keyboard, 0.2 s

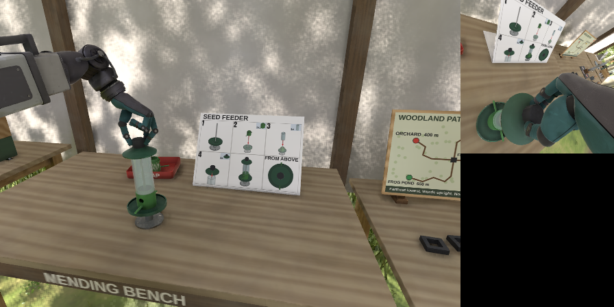R -261 237 711, -5 99 -15, 92 11 39, 26, tips 15 24 122, 24 65 123, 6 65 122, -8 28 64, -17 31 57. Base. Camera 507, 0 36 93, 100 1 0

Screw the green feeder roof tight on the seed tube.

> s2 e24 x15 thumb 0 -5 2 index 1 3 1 middle 0 2 0
